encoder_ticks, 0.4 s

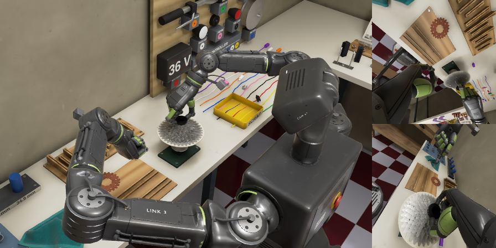R joints 92 48 -88 94 111 -62 -33, 495 -137 138, -1 0 -100, 25 97 0, 21, tips 16 22 106, 17 71 107, 6 45 62, -10 42 56, -22 42 51. L joints 110 47 -107 98 139 -62 130, 467 65 225, -3 -98 -20, 11 -21 97, 0, tips 32 -78 94, 29 -110 121, 5 -40 64, -10 -37 59, -22 -37 55. Torso joints 371. Base. Camera -211 768 1067, 47 -62 -63, -77 -64 5
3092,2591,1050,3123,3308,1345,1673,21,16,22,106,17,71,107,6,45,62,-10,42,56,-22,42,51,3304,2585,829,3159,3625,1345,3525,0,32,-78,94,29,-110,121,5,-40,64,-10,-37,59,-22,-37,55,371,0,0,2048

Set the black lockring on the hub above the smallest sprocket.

3180,2632,943,3309,2959,1429,2355,6,17,32,103,19,60,103,6,45,62,-10,41,57,-22,42,51,3303,2585,829,3159,3624,1345,3525,0,32,-78,94,29,-109,122,5,-40,64,-10,-38,59,-22,-37,55,371,0,0,2048
